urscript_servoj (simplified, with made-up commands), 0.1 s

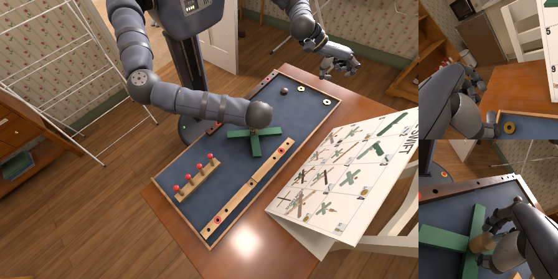R joints 71 22 -86 64 113 -81 -94, 523 -63 75, 0 1 -100, -66 75 1, 37, tips 15 21 124, 24 73 125, 6 72 125, -10 40 66, -21 39 60. L joints 34 39 -44 112 -1 -91 86, 589 259 142, 36 3 -93, -71 -64 -29, 22, tips 16 -21 107, 17 -72 108, 6 -43 74, -10 -40 66, -21 -39 59. Torso joints 677. Base. Camera 812 -358 659, -50 19 -85, 55 82 -14
right: servoj([1.2413, 0.3763, -1.4927, 1.1234, 1.9726, -1.4068, -1.6475])
right: rq_move(157)
right: set_thumb([0.015, 0.021, 0.124])
right: set_index([0.024, 0.073, 0.125])
right: set_middle([0.006, 0.072, 0.125])
right: set_ring([-0.010, 0.040, 0.066])
right: set_little([-0.021, 0.039, 0.060])
left: servoj([0.5953, 0.6774, -0.7735, 1.9541, -0.0257, -1.5886, 1.4996])
left: rq_move(196)
left: set_thumb([0.016, -0.021, 0.107])
left: set_index([0.017, -0.072, 0.108])
left: set_middle([0.006, -0.043, 0.074])
left: set_ring([-0.010, -0.040, 0.066])
left: set_little([-0.021, -0.039, 0.059])
set_torso([0.677])
set_base([0.000, 0.000, 0.0000])

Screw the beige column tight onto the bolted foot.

right: servoj([1.2420, 0.3765, -1.4938, 1.1249, 1.9712, -1.4047, -1.6443])
right: rq_move(200)
right: set_thumb([0.015, 0.032, 0.124])
right: set_index([0.024, 0.062, 0.125])
right: set_middle([0.006, 0.062, 0.125])
right: set_ring([-0.009, 0.040, 0.066])
right: set_little([-0.021, 0.039, 0.059])
left: servoj([0.5952, 0.6772, -0.7737, 1.9548, -0.0261, -1.5896, 1.4997])
left: set_index([0.017, -0.073, 0.108])
left: set_middle([0.006, -0.043, 0.073])
left: set_little([-0.021, -0.039, 0.058])
set_base([0.000, 0.000, 0.0001])
